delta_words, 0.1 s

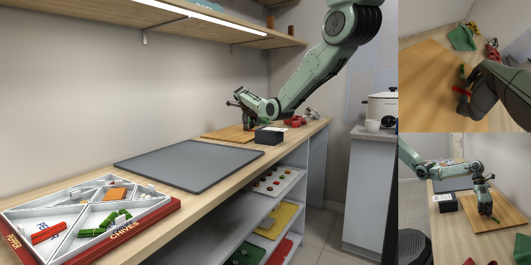R 300 312 1449, 0 100 0, 67 0 74, 12, tips 22 34 129, 24 78 130, 8 52 90, -13 48 80. Base. Camera 333, -1 21 98, 100 4 0

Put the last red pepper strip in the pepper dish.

R down 10 tipaway 0 close 1t501501500i500500500m500500500r500500500 B500500500
